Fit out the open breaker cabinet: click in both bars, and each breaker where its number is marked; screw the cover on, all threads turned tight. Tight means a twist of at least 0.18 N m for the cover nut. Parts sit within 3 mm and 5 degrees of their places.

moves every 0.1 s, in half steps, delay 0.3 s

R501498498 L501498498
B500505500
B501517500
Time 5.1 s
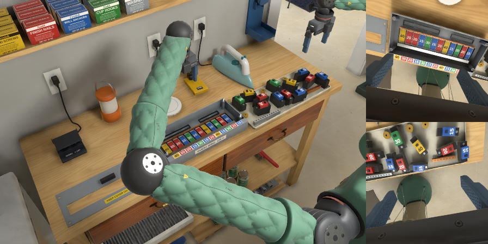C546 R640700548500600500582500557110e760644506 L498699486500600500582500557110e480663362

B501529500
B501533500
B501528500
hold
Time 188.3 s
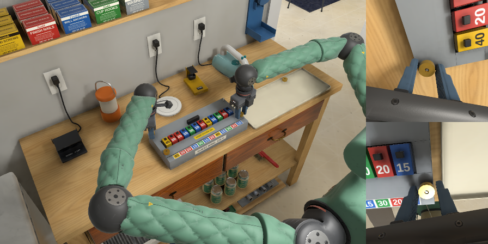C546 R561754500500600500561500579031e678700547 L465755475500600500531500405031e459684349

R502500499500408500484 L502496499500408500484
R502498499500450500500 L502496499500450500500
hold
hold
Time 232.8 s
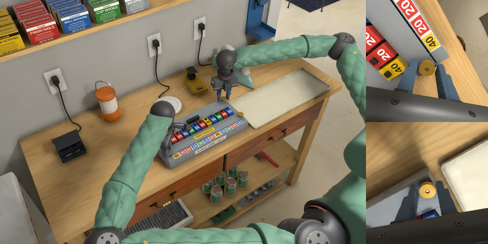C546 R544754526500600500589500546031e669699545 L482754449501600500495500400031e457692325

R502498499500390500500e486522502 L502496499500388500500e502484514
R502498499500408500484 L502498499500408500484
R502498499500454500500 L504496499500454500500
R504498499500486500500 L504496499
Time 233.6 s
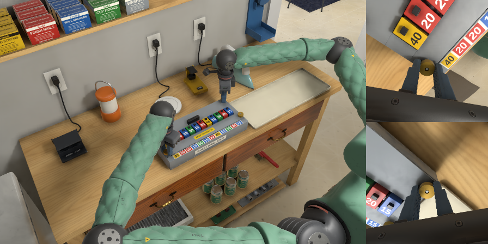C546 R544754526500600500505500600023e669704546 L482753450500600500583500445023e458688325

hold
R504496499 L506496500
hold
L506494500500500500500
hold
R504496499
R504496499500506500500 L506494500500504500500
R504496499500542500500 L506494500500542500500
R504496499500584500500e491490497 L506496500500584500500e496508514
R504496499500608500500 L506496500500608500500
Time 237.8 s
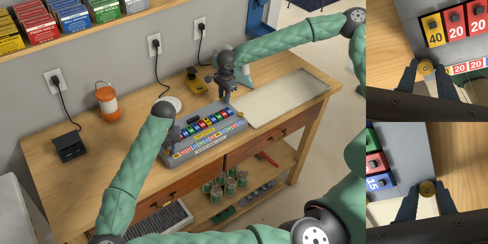C546 R544754526500600500438500578031e667664532 L482754450500600500599500514031e454704326

R504496501500388500500 L504498499500390500500
R502498499500388500500 L504496499500388500500e501490510
R501498498500388500500e491542517 L502496499500386500500
R502498499500388500500 L502496499500388500500
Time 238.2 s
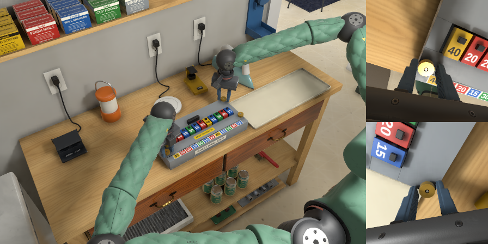C546 R544754526500600500401500512031e668672536 L482754450500600500561500579031e455702326

R504498499500386500500 L504498499500386500500
R502498499501388502500e492540515 L504496499500388500500e501492510
R502496499501390502500 L502496499500388500500
R504496499500390500500 L502494499501390502500e501490510
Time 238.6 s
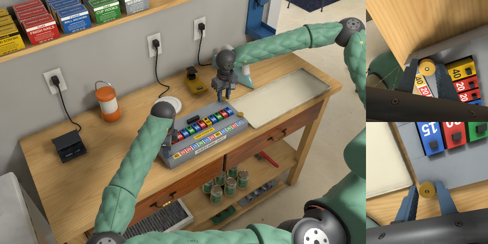C546 R544754526501600500424501434031e669680540 L482754449500600500482500598031e455701326

R504500499500388500500 L502498499500388500500
R502498499500386500500e490534509 L504496501500386500500e502490512
R502498499500388500500 L502496499500388500500
R504496499500388500500 L504496499501388502500e501488510
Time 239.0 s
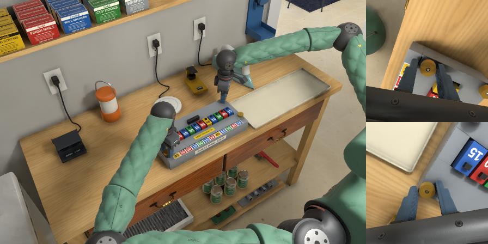C546 R544754526500600500497500400031e670687542 L482754450500600500415500553031e456699326

R504498499500388500500 L504498499500388500500
R502496499500388500500e488528508 L504496499500390500500e503486512
R502498499500388500500 L502496499500388500500
R502498499500390500500 L502494499500390500500
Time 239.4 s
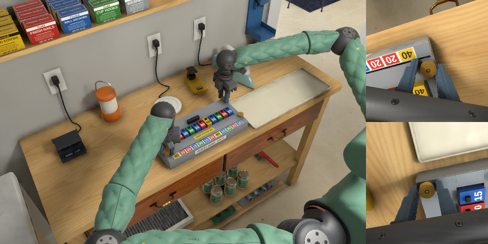C546 R544754526500600500571500430031e670692544 L483754450500600500403500474031e456696326

R504498499500390500500e489528505 L502498499500390500500e502490512
R504498499500388500500 L502498499500388500500
R502496499500390500500 L504494499500388500500e502486514
R502498499500388500500 L504496499498388501500
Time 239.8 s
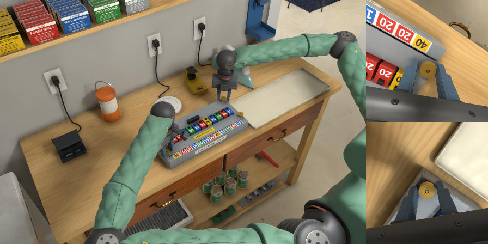C546 R544754526500600500600500505031e670697545 L482755450501600500454500411031e457694326

R504498499500386500500e488524503 L504496499498388501500e502484514
R504498499500388500500 L502498499500388500500
R502496499500388500500 L502496499501386502500e503484512
R502496499500404500484 L502496499500404500484
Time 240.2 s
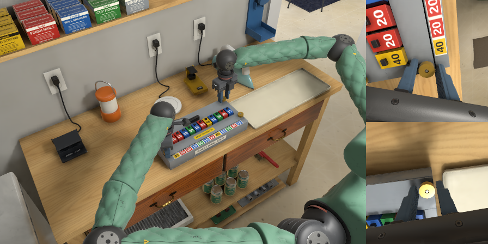C546 R544754526500600500564500577031e669701546 L482754450501600500533500406031e457691326

R504498499500448500500 L504496501500448500500
R504498499500486500500
L506496498500498500500
hold
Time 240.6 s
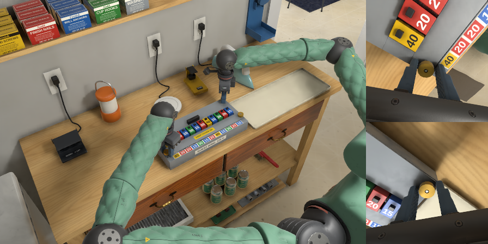C546 R544754526500600500506500600023e669705547 L482754450500600500583500445023e458689325

hold
R502498499500546500500e489492497 L506496498500548500500
R502498499500592500500 L506496498500594500500
R502498499500610500500 L506496498500614500500e494514514
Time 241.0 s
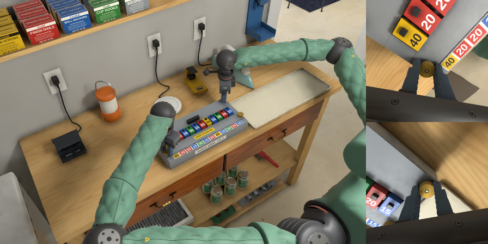C546 R544754526500600500505500600023e669705547 L482754450500600500584500446023e458689326

R502498499500612500500 L506496498500614500500
R502498499500612500500 L506496498500614500500e495510512
R502498499500614500500 L506496498500616500500
R502498499500614500500e490482495 L504496499500616500500e495512512
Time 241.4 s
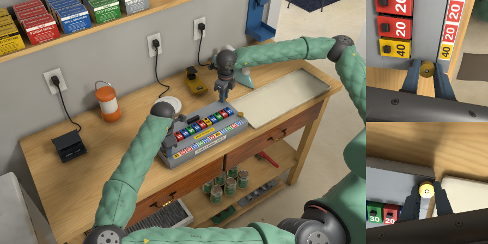C546 R544754526500600500570500571023e669701546 L482754450500600500527500404023e457692325

R502498499500612500500 L504496499500614500500
R502498499500610500500 L504496499500614500500e496510514
R502498499500612500500 L504496501500614500500
R502498499500612500500e488482493 L504496501500614500500e495510512
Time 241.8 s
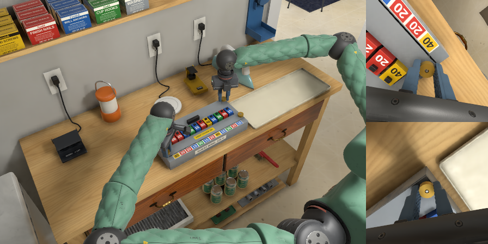C546 R544754526500600500600500495023e670697545 L482754449500600500447500415023e457694326

R502498499500610500500 L506496500500614500500
R502498499500612500500 L506496500500616500500e495510512
R502498499500612500500 L506496500500614500500
R502498499500612500500e485478492 L506496500500614500500e495510512
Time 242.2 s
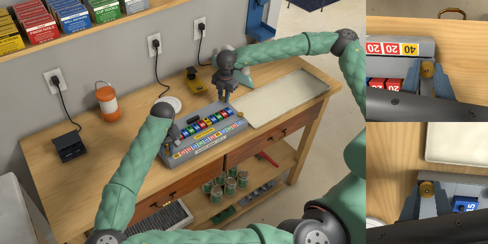C546 R544754526500600500564500423023e670692544 L482754449500600500402500482023e456697326

R502498499500610500500 L507496502500614500500
R504498499500612500500e485476490 L507498502500616500500e497508511
R504498499500610500500 L509498502500614500500
R504498499500610500500 L508498500500614500500e497508511
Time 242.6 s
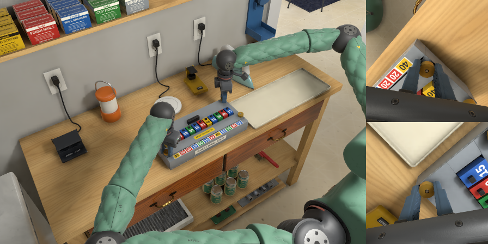C546 R544754526500600500487500401023e670686542 L482754449500600499421500561023e455699326

R502498499500614500500 L508498500499616498500e497508509
R504498499500612500500 L508498500499614498500e495514512
R504498499500612500500e481472487 L508498500499614498500e495514512
R504498499500612500500 L510498499499616498500e496512516
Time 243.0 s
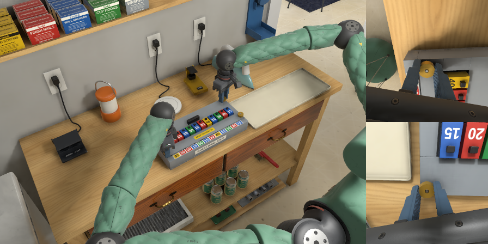C546 R544754526500600500419500442023e669680539 L481754449499600500491500600023e455700326

R504498499500612500500 L510498499499614498500e496512516
R504498499500612500500 L510498499498614499500e496510514
R504498499500614500500 L510498497498616501500e497506511
R502498499500612500510 L508498498498616501510e497508511
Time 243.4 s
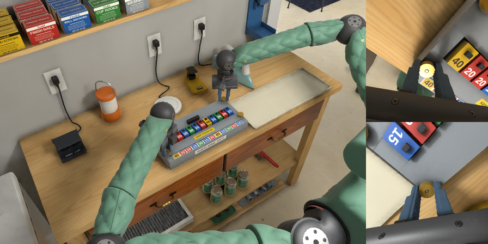C546 R544754526500600500402500520023e668672536 L482755450499600501566500575023e455702326

R502498499500578500508 L508498498498582499508
R502498499500536500500 L508498498498538499500
hold
L504496499
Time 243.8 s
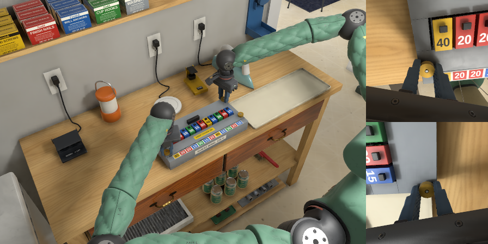C546 R544754526500600500441500581031e667665532 L482755450500600501600500510023e455704326

R502496499500466500500 L502496499500468500500
R502496499500422500500e492534517 L502496499500424500500
R504498499500396500500 L502498499500398500500
R504498499501390502500 L504496499500390500500e500490508
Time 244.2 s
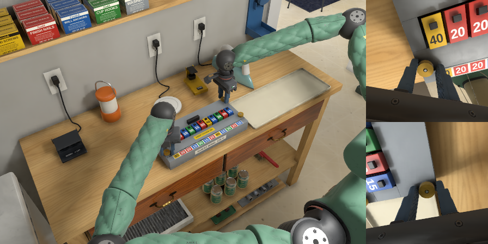C546 R544754526500600500437500577031e667665532 L482755450500600500599500515031e454704326

R504498499500388500500 L504496499500388500500
R502496499500388500500 L504496499500388500500e501490510
R502498499500388500500e492542517 L501498498500388500500
R502498499500390500500 L502496499501390502500
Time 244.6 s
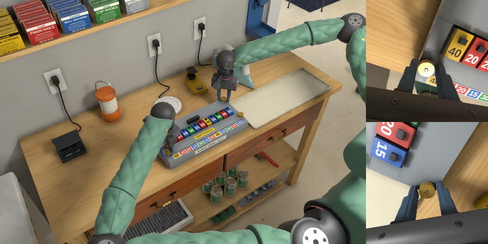C546 R544754526500600500400500509031e668673537 L482754450500600500559500581031e455702326

R504496499500390500500 L504498499500388500500
R504500499500390500500e491540513 L504498499500388500500e502492512
R504498499500388500500 L502496499500388500500
R502496499500386500500 L504494499500388500500e502488512
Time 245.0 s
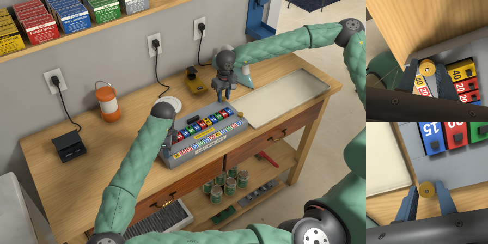C546 R544754526500600500425500434031e669681540 L482755449500600500481500598031e455701326

R502498499500388500500 L504496499500388500500
R502498499498388501500e491534511 L502496499500386500500e502490512
R504498501498390501500 L502498499500390500500
R504498499500388500500 L502496499501390502500e502490512
